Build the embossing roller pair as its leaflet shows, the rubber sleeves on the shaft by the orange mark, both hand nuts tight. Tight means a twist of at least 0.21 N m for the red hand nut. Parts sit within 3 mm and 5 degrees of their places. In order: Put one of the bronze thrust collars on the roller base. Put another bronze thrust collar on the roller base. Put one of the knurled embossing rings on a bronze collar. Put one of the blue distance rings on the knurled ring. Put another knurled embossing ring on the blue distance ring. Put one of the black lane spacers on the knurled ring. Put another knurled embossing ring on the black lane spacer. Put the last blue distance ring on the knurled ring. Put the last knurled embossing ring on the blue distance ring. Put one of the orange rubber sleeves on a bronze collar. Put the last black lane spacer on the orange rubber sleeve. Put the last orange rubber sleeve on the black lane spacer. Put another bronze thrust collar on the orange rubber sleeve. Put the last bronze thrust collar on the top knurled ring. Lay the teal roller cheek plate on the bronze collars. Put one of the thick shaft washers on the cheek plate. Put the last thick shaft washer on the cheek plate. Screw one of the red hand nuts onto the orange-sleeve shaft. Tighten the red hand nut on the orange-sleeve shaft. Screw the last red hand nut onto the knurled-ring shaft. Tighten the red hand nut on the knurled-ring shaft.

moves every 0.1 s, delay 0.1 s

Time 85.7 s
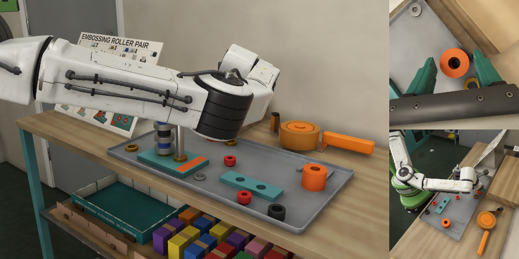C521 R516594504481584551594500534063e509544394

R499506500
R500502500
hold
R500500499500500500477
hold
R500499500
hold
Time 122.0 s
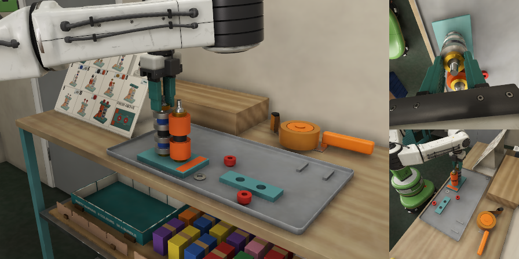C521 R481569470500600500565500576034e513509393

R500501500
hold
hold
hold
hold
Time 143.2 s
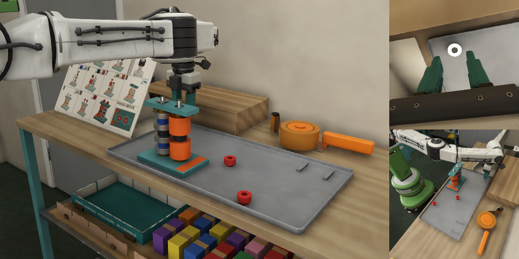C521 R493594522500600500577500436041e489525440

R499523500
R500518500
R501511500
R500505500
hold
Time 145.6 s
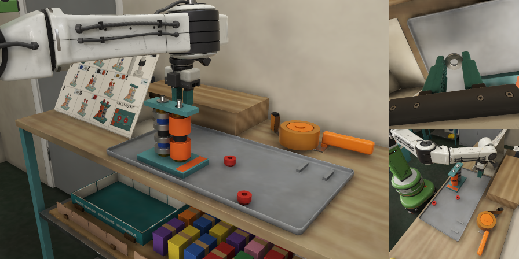C521 R493583508501600501577500436028e501517425

R500462455
R500462454
R500464453e513482459
R500466453
R500468452
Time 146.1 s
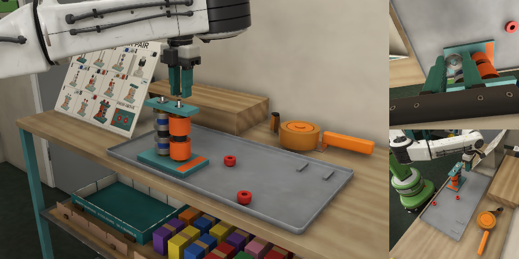C521 R492564484501600501577500436028e510505403

R499471452
R499480459
R500490470
R500496484
hold
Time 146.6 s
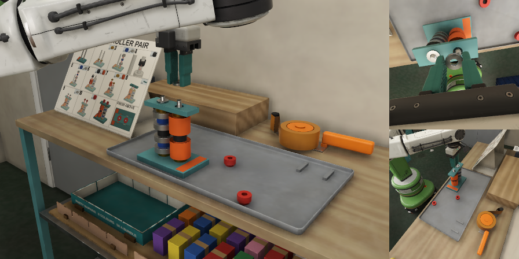C521 R492552461500600500577500436028e513498381

hold
R500500500500501500500
hold
hold
R500511500
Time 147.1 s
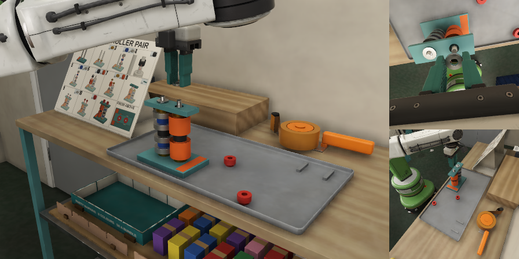C521 R492552461500600500576500435028e513498381

R500521500
R500520500
R500513500
R500508500
R500507500
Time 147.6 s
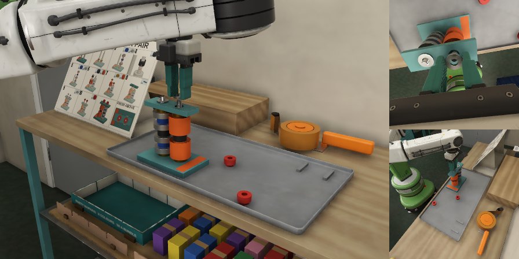C521 R492560461500600500576500435028e514502381

R500506500
R500505500
R500505500
R500505500
R500505500
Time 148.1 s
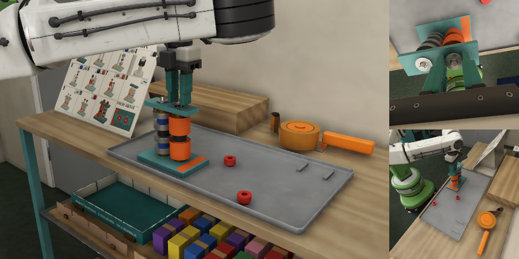C521 R492563461500600500576500435028e514504381

R500505500500500500514
R500503500500500500508
hold
hold
hold
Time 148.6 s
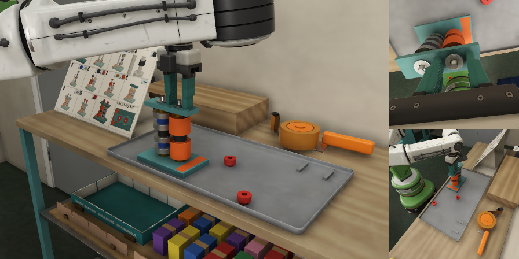C521 R492565461500600500576500435042e514505381

hold
hold
hold
R499488500
R502478500500498500500
R513478500500491500500
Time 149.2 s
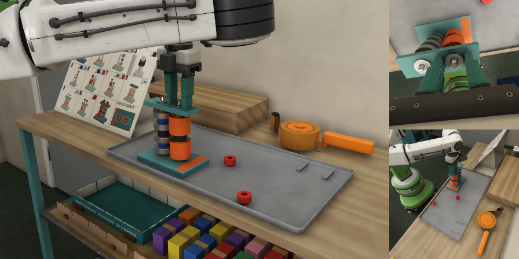C521 R492561461500600500576500435036e514502381

R526486500500481500500
R537498501500470500500
R544509501500461500500
R544518501500457500500
R539523500500456500505
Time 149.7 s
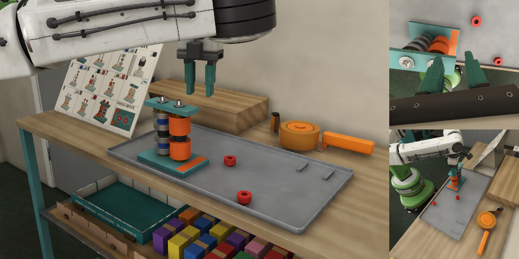C521 R509559461500600500598500479036e514505379

R532529500500456499500
R526535500500456499500
R518542500501456500500
R510547499501458500500
R503541499501467499500
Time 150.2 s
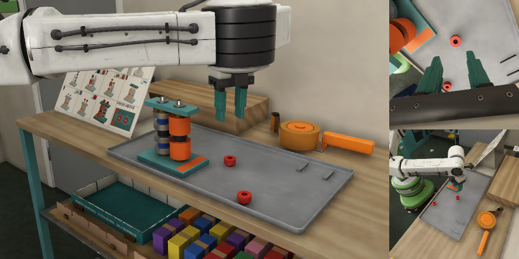C521 R523578461499600500583501556041e515518379

R498531499500477499500
R497517499500488500500
R498506500
hold
hold
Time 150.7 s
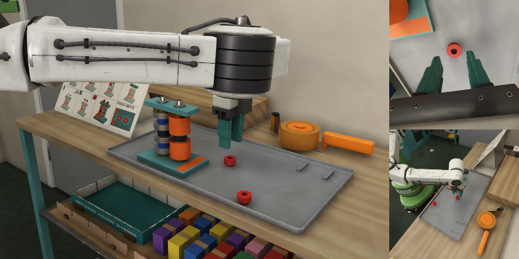C521 R523589461500600500564500577041e515522379

R500511500
R500522500
R499527500
R499523500
R500517500
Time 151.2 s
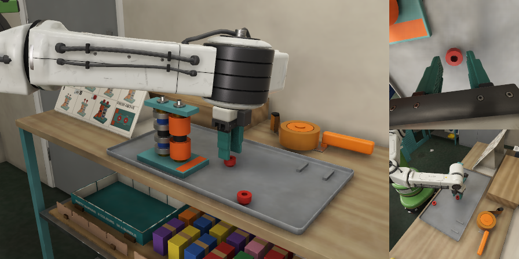C521 R523599461500600500564500577041e514527379

R500511500
R500505500
hold
hold
R500499500500500500477
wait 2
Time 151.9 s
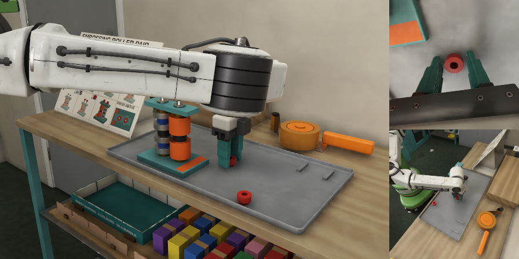C521 R523602461500600500564500577041e514529380

hold
hold
hold
hold
hold
R499488500500498500500e500498497
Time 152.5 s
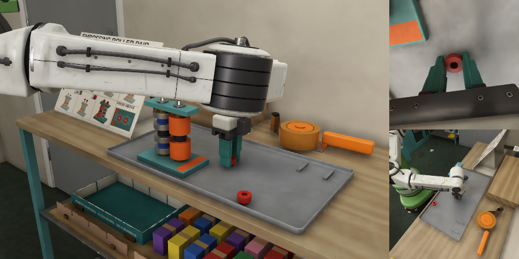C521 R523602461500600500564500577029e514529380

R499474500500493500500
R497459500500482500500
R494450500500471500500
R490447499500464500500
R487450499500461500500
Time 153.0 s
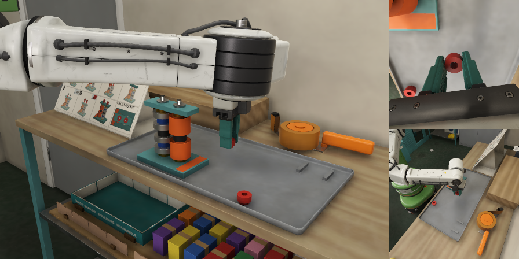C521 R521584461500600500537500593029e515518378

R483454500500460500500
R479457500499460500500
R474459500499460500500
R469461500500460500500
R463465499500461500500
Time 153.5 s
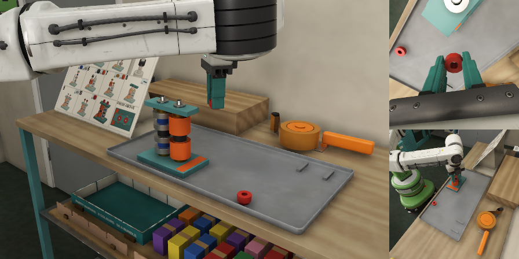C521 R510560461501600500465500594029e514505378

R459471499500464500500
R463482500499473501500
R472493500499483501500
R484499500500492501500
R494499499500497500500
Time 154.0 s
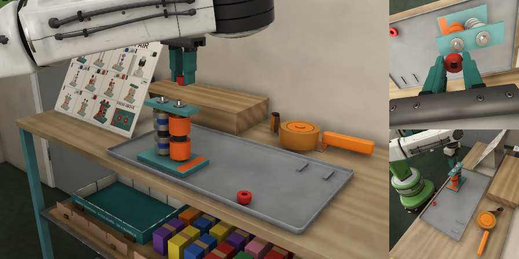C521 R492550461500600500424500565029e514501382

hold
hold
hold
R500510501
R500520501
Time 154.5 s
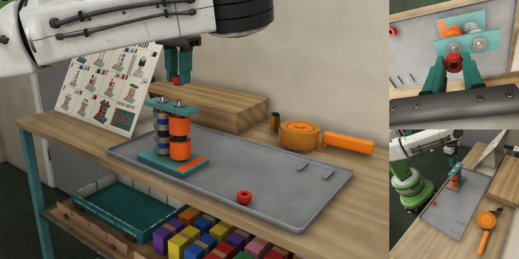C521 R492550461500600500424500565029e514501382

R500520500
R500513499
R500508500
R500506500
R500504500
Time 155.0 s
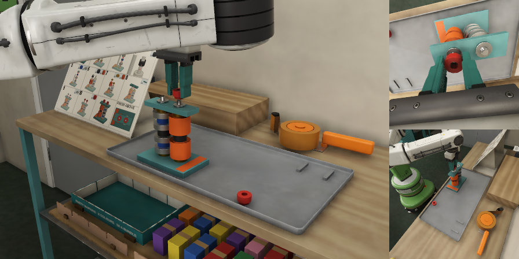C521 R492559461500600500424500565029e514506382

R500504499
R500504500
R500503500
R500501500
R500501500
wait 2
R500501500501524500500
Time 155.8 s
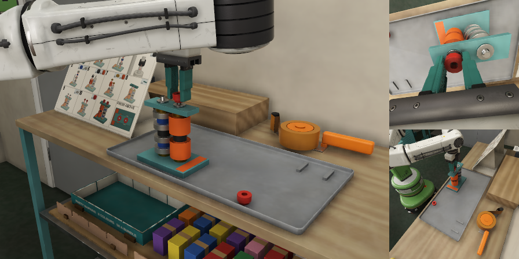C521 R492560461500600500424500565029e514507382

R500501500500548500500
R500501500500559500500e500499499
R500501500500560500500
R500501500500560500500
R500501500500560500500
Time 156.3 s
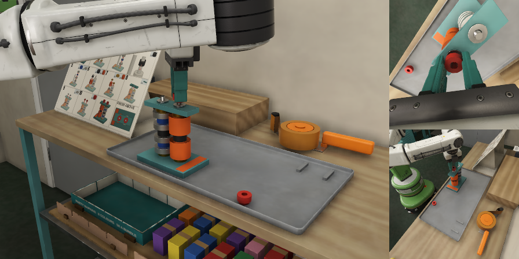C521 R492560461500600500500500600029e514505381

R500501500500560500500
R500501500500560500500
R500501500500560500500
R500501500500560500500
R500501500500560500500
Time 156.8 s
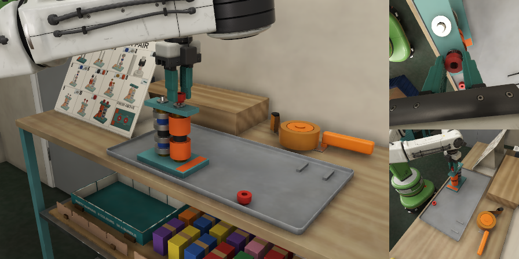C521 R492560461500600500589500546029e513500381

R500501500500560500500
R500501500500560500500
R500501500500560500500
R500501500500560500500
R500501500499560500500
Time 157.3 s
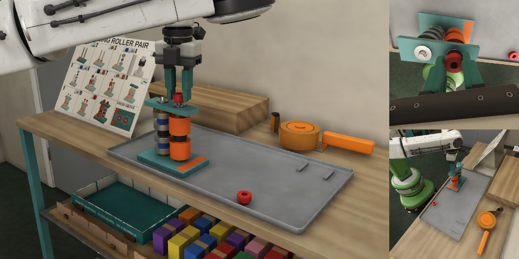C521 R492560461500600500588500453029e513496381

R500501500500560500500
R499501500500560500500
R500501500500560500500e497491501
R500501500500560500500
R500501500500560500500
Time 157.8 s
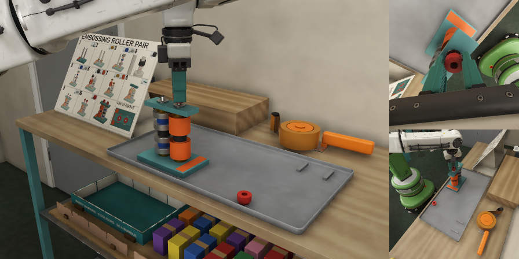C521 R492561461500600500489500401029e511489381

R500501500500560500500
R500501500500560500500
R500501500500556500514
R500501500500535500509
R500501500500513500500
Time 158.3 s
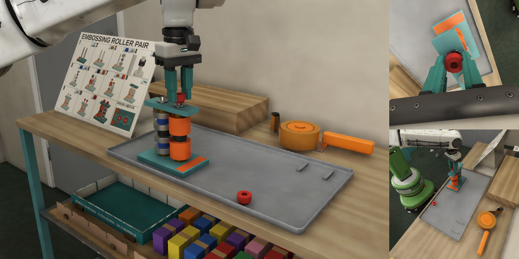C521 R492561461500600500409500459029e508482382

hold
hold
hold
hold
hold
R499499500500475500500
